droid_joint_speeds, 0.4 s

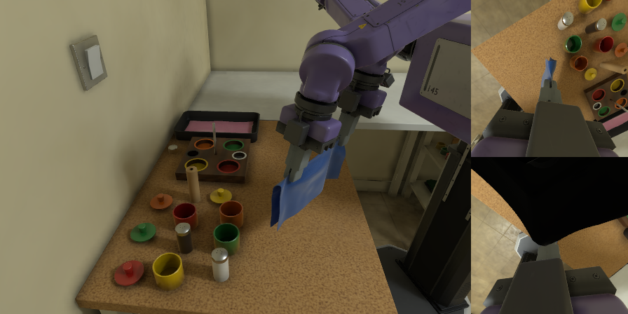R joints 121 15 73 105 -47 -89 79, 430 26 192, 19 0 -98, 52 -85 10, 2. L joints 147 -10 11 87 16 -56 61, 582 117 192, 19 -1 -98, 51 -85 11, 2. Torso joints 727. Base. Camera 788 542 532, -18 -82 -55, -97 23 -3

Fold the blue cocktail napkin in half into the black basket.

[0.00, 0.02, 0.00, 0.01, 0.00, 0.00, 0.00, 0.98, 0.00, -0.01, 0.00, -0.01, 0.00, -0.01, 0.01, 0.98, 0.000, 0.011, 0.000, -0.179]
